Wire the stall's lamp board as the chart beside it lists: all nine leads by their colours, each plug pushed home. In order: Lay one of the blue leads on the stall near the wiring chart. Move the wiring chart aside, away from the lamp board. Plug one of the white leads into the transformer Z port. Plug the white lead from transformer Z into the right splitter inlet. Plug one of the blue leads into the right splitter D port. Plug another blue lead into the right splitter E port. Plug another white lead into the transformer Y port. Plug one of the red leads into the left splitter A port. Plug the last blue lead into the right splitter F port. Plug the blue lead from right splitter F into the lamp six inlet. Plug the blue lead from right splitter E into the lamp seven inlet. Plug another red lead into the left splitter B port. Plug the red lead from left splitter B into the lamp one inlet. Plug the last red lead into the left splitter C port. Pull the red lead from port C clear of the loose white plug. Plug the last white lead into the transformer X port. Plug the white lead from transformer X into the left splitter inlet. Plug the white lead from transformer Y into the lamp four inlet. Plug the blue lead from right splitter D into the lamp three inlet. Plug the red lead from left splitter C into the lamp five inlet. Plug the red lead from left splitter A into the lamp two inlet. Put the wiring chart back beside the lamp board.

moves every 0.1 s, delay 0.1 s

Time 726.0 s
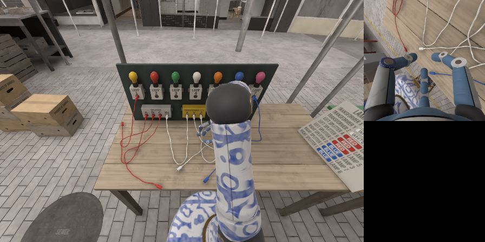C546 R527647359442580485580559505036t500474647i522513646m477512647e529552315 E500546

R488548486491481506500e528529533
R486541488493482509500e532530529
R485534490495484511500e534529523
R485527493498487512500e535528518
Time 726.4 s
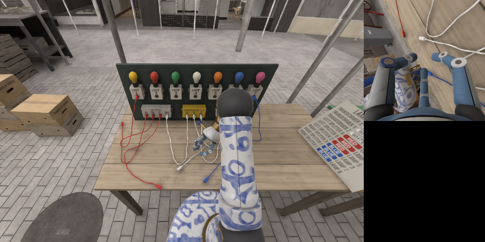C546 R521668353442569456569570520036t500474647i522513646m477512647e541565328 E500546

R485520497501489513500e534525513
R486513500503491513500e532522510
R487508502503494512500e528519507
R490504504503496510500e524516504
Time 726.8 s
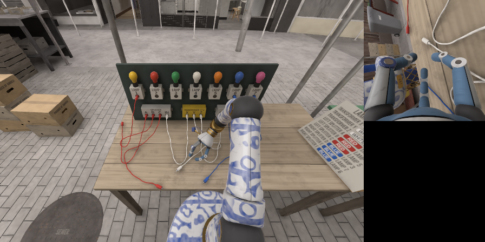C546 R515674352438560449552580530036t500474647i522513646m477512647e554575332 E500546

R493502504503497508500e519512501
R495501503503499505500e513507500
R497500501502500503500
hold
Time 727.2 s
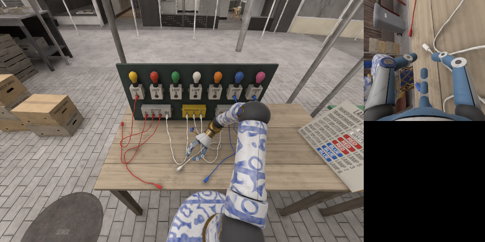C546 R513675353435556449545583534036t500474647i522513646m477512647e560578333 E500546

hold
R489507492500498500500
R477514483500495500500
R470517478499494500500
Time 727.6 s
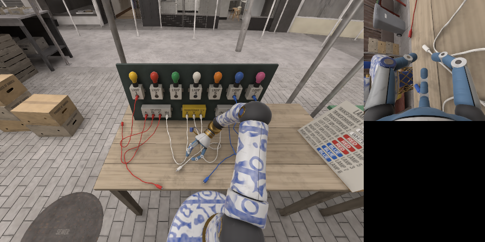C546 R510677351435556448543583535036t500474647i522513646m477512647e557579334 E500546

R472515480500494500500
R482509487
hold
R500500499
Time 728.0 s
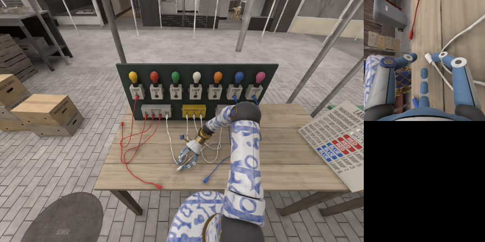C546 R501682344439556444541583538036t500474647i522513646m477512647e554581335 E500546

hold
R500501500
R497507496
R494513492
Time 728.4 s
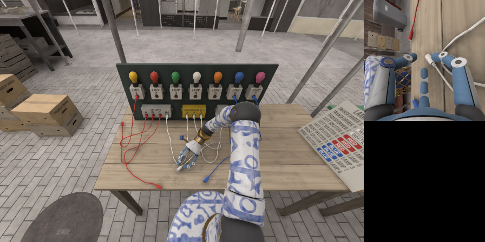C546 R500683344439556444541583538036t500474647i522513646m477512647e553581336 E500546

R495515493
R498512497
R500506500
Ri500502501
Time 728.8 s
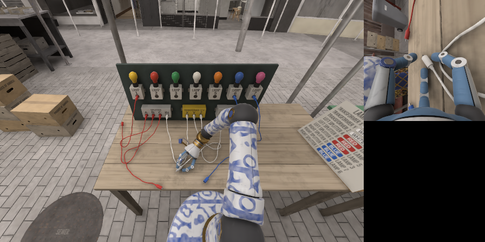C546 R499688342439556444541583538035t500474647i522510646m477511646e553585337 E500546

Rm500502500
Rt500505500i496501501m505499500
Ri496500501
Rt500505500i495500500
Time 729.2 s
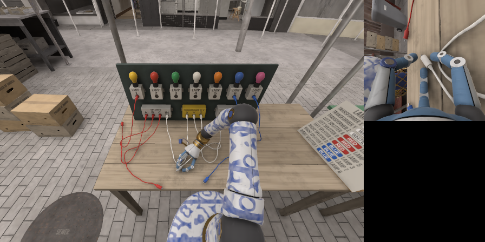C546 R499688342439556444541583538029t500478647i521509646m480511646e553584337 E500546

R500501499t500505500i495500500m504498500
Rt500505500i494500500m504498500
Rt500505500i495500500m504498500
Rt500505500i494500500m504498500
